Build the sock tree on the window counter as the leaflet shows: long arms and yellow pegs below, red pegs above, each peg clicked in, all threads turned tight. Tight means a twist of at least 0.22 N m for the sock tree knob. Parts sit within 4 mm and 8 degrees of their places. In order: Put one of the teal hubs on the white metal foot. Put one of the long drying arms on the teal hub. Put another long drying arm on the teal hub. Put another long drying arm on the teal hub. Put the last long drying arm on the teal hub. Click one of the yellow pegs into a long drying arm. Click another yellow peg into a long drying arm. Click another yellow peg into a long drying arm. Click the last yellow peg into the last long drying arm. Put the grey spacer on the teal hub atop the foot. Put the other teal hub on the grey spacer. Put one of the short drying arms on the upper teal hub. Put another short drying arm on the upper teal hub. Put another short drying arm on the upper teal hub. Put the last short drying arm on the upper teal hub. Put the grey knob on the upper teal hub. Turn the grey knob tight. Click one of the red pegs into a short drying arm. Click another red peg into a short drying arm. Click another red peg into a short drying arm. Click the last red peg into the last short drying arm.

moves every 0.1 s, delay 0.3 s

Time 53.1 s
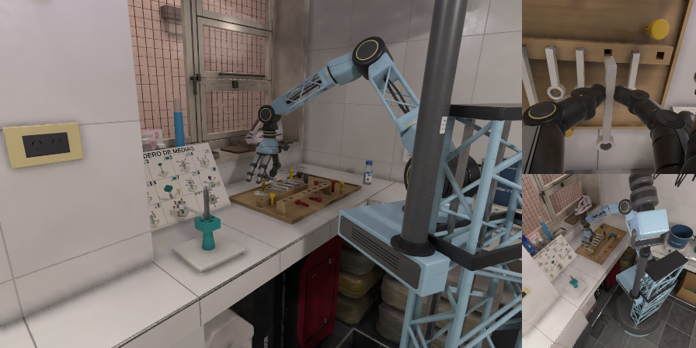C516 R516601584500600491433494426005t500485675i530603672m500513678r470603673e605479538

R499494498r500499500
R498487495500498500500e503496497
R492482484500494500500r500498501
R486480471500490501500r500497501
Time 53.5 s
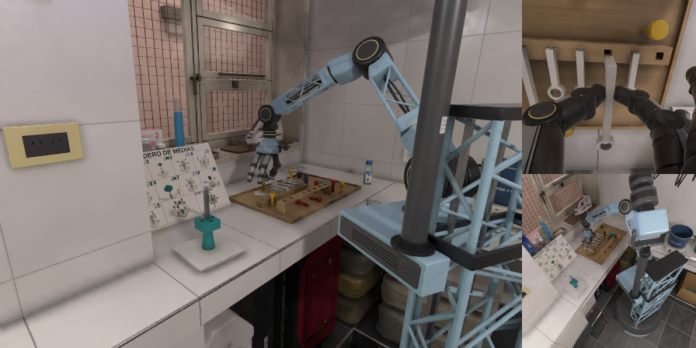C516 R516601583500600491433494426005t500485675i530596676m500513678r470599675e605479538

R480476458500486501500
R477472451500484501500
R476471449500483500500
R474471449499482500500
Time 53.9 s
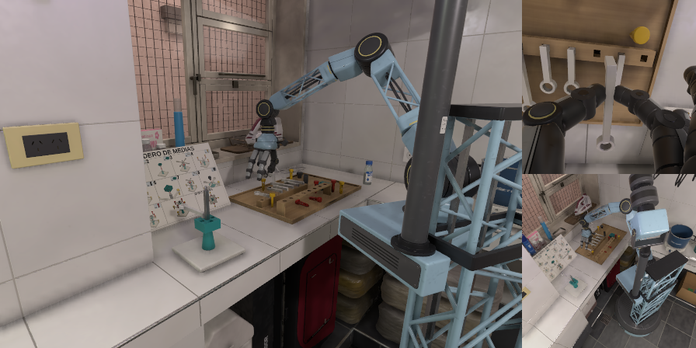C516 R513594577500600491439493421005t500485675i530595676m500513678r470597676e605475535

R474471448499482501500
R475471448499482501500
R475472447499482501500e491493488
R474474447499482501500
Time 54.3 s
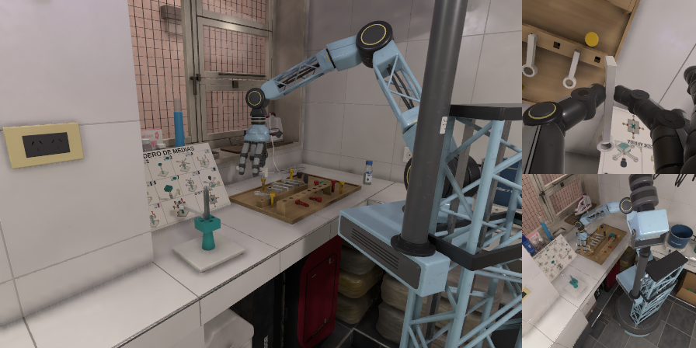C516 R502582555502600492461493408005t500485675i530595676m500513678r470595676e602468527

R474476447499482501500
R474476446499481501500
R473478445499481501500
R473480445499481501500
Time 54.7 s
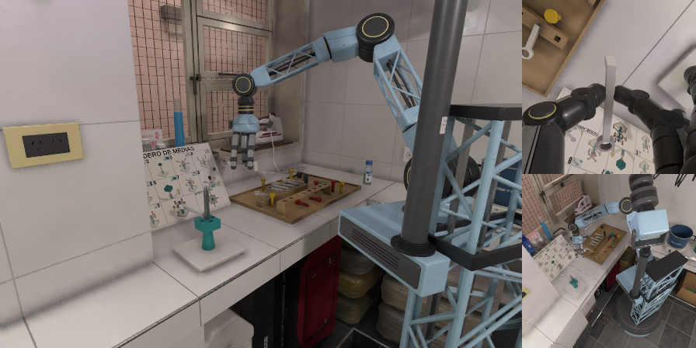C516 R491570533502600492487492401005t500485675i530595676m500513678r470595676e598464520

R473482444499481501500
R473483444499481501500
R473484444499481501500
R473486443499481501500
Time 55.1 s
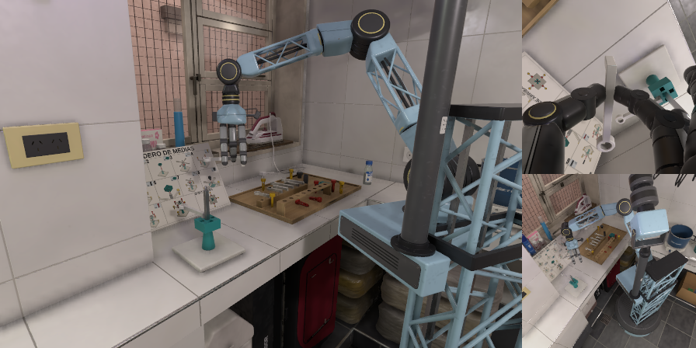C516 R480560509503600492515492402005t500485675i530595676m500513678r470595676e589463515

R473488443499481501500e466512492
R473491445499481501500
R476502450499483501500
R480515456499485501500
